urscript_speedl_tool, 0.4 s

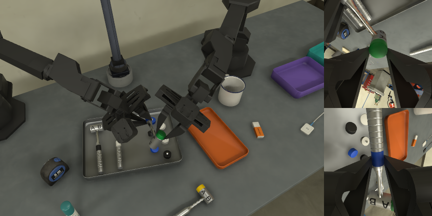R -41 577 452, 60 78 18, 74 -63 26, 15. L 3 545 384, -56 77 -29, 79 41 -46, 24. Camera 717, 0 76 65, 100 0 0

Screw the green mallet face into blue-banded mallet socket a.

speedl(in_tool([-0.002, -0.001, -0.001, 0.00, 0.00, 0.00]), a=5) # right
rq_move(235) # right
speedl(in_tool([0.002, -0.004, 0.002, 0.00, 0.01, 1.35]), a=5) # left
rq_move(202) # left
